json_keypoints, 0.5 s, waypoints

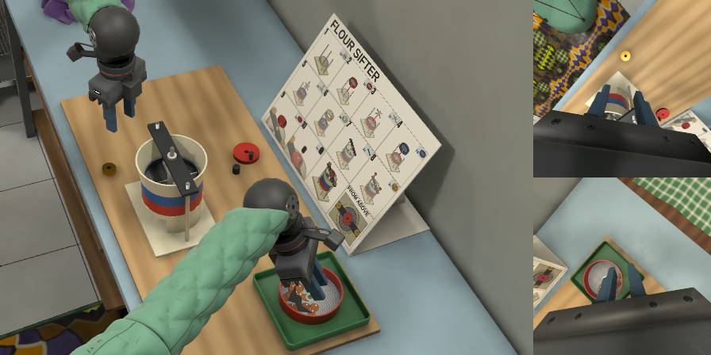R 958 -34 158, 46 -9 -88, -19 -98 0, 20. L 582 315 197, 0 0 -100, 55 83 0, 42. Base. Camera 779 -906 1369, 5 68 -73, 100 0 7
{"right": {"points": [902.2, -23.0, 263.7, 961.8, -14.2, 157.9, 954.1, -53.8, 158.0]}, "left": {"points": [582.0, 314.5, 316.7, 599.5, 340.5, 196.8, 565.4, 288.9, 196.6]}, "base": [0.0, 0.0, 0.000]}

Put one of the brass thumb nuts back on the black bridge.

{"right": {"points": [902.1, -23.1, 263.7, 961.7, -14.1, 157.9, 954.0, -53.7, 158.0]}, "left": {"points": [547.8, 339.6, 184.9, 551.4, 370.4, 65.0, 543.6, 309.0, 64.9]}, "base": [-0.1, 0.0, 0.000]}
